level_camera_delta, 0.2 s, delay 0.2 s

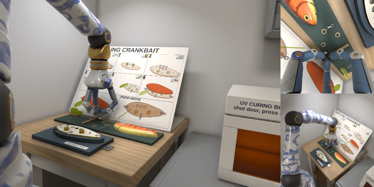R -134 197 678, -1 100 -2, -100 0 6, 15, tips 0 -15 132, 13 8 132, -14 7 133. Camera 229, 1 18 98, 100 -4 0

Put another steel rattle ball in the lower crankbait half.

R502504505501500499499t500500500i500500500m500500500
